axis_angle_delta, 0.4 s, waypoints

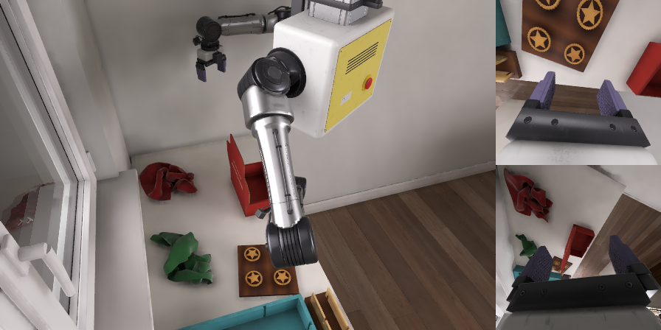R 517 -27 448, 0 0 -100, 0 -100 0, 94. L -34 193 172, 5 9 -100, 84 -55 0, 71. Base. Camera -450 831 1117, 50 -55 -67, -74 -67 0

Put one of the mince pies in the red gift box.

right position: 0.0 0.0 0.1; rotation: 0.06 -1.00 0.04 0.1
left position: -2.1 -0.9 -0.6; rotation: 0.03 -0.21 0.98 2.2
base: 0.0 0.0 0.0
